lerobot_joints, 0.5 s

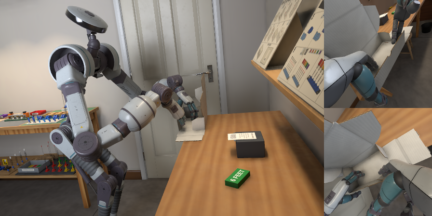R joints 49 36 -30 121 69 -81 106, 574 -12 107, -26 91 -32, 54 -14 -83, 119, tips 21 -14 152, 30 130 153, 7 133 154. L joints 43 39 -24 122 46 -80 8, 604 159 28, -8 -3 -100, -82 57 5, 99, tips 21 2 153, 30 -118 155, 6 -118 155. Torso joints 449. Base. Camera 872 -1488 495, -24 94 -23, 97 22 -13
{"right_j1.pos": 48.7, "right_j2.pos": 36.1, "right_j3.pos": -29.8, "right_j4.pos": 120.6, "right_j5.pos": 69.0, "right_j6.pos": -80.8, "right_j7.pos": 105.6, "right_grip.pos": 100, "right_thumb_x.pos": 21.1, "right_thumb_y.pos": -13.6, "right_thumb_z.pos": 151.9, "right_index_x.pos": 30.4, "right_index_y.pos": 129.6, "right_index_z.pos": 153.4, "right_middle_x.pos": 7.3, "right_middle_y.pos": 133.2, "right_middle_z.pos": 153.5, "left_j1.pos": 43.2, "left_j2.pos": 38.9, "left_j3.pos": -24.3, "left_j4.pos": 121.6, "left_j5.pos": 46.4, "left_j6.pos": -79.9, "left_j7.pos": 8.0, "left_grip.pos": 83, "left_thumb_x.pos": 20.9, "left_thumb_y.pos": 1.5, "left_thumb_z.pos": 152.9, "left_index_x.pos": 30.1, "left_index_y.pos": -117.6, "left_index_z.pos": 154.5, "left_middle_x.pos": 6.1, "left_middle_y.pos": -118.0, "left_middle_z.pos": 154.8, "t1.pos": 448.6, "forward.pos": 0.0, "left.pos": 0.0, "turn_left.pos": 0.0}

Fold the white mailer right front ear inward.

{"right_j1.pos": 44.6, "right_j2.pos": 40.0, "right_j3.pos": -23.9, "right_j4.pos": 121.0, "right_j5.pos": 67.7, "right_j6.pos": -77.4, "right_j7.pos": 110.1, "right_grip.pos": 100, "right_thumb_x.pos": 21.1, "right_thumb_y.pos": -13.7, "right_thumb_z.pos": 151.6, "right_index_x.pos": 30.1, "right_index_y.pos": 129.3, "right_index_z.pos": 153.4, "right_middle_x.pos": 5.4, "right_middle_y.pos": 128.4, "right_middle_z.pos": 154.4, "left_j1.pos": 44.4, "left_j2.pos": 38.3, "left_j3.pos": -25.4, "left_j4.pos": 119.3, "left_j5.pos": 47.5, "left_j6.pos": -81.9, "left_j7.pos": 7.9, "left_grip.pos": 89, "left_thumb_x.pos": 21.0, "left_thumb_y.pos": 1.2, "left_thumb_z.pos": 152.9, "left_index_x.pos": 30.1, "left_index_y.pos": -117.5, "left_index_z.pos": 154.5, "left_middle_x.pos": 5.1, "left_middle_y.pos": -130.1, "left_middle_z.pos": 154.7, "t1.pos": 447.9, "forward.pos": 0.0, "left.pos": 0.0, "turn_left.pos": 0.0}
